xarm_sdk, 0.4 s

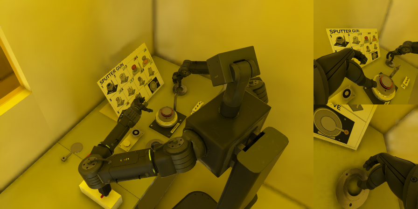R 618 -346 31, -14 4 -99, 95 -27 -14, 40, tips 12 13 104, 20 66 105, 5 65 105, -9 34 55, -18 33 50. L 468 30 231, -9 -76 -64, -99 12 0, 65, tips 13 -1 105, 20 -78 106, 6 -78 105, -8 -34 56, -18 -33 50. Base. Camera -237 588 1249, 50 -44 -75, -66 -75 0
right.set_servo_cartesian([618.4, -346.2, 31.3, -171.7, -0.3, 74.0])
right.set_gripper_position(424)
right.move_thumb(12.4, 12.9, 104.4)
right.move_index(19.7, 65.8, 104.9)
right.move_middle(5.3, 65.5, 105.4)
right.move_ring(-8.7, 33.6, 55.5)
right.move_little(-18.4, 32.6, 50.1)
left.set_servo_cartesian([468.4, 29.6, 231.5, -179.9, -49.9, -97.2])
left.set_gripper_position(682)
left.move_thumb(12.5, -0.7, 104.7)
left.move_index(20.0, -77.5, 105.6)
left.move_middle(5.6, -78.2, 105.4)
left.move_ring(-8.1, -33.8, 55.8)
left.move_little(-17.9, -32.8, 50.0)
base.move(0.0, 0.0, 0.0)

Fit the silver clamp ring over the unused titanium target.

right.set_servo_cartesian([618.4, -346.5, 14.1, -171.8, -0.2, 74.0])
right.set_gripper_position(420)
right.move_thumb(12.4, 13.4, 104.6)
right.move_index(20.2, 65.0, 105.4)
right.move_ring(-8.8, 33.5, 55.5)
right.move_little(-17.9, 33.2, 49.7)
left.set_servo_cartesian([468.3, 29.6, 231.5, -180.0, -49.9, -97.2])
left.move_thumb(12.6, -0.8, 104.7)
left.move_index(20.0, -77.3, 105.5)
left.move_middle(5.7, -78.6, 105.4)
left.move_ring(-8.1, -33.8, 55.1)
left.move_little(-17.7, -32.9, 50.1)
base.move(0.1, -0.1, 0.0)
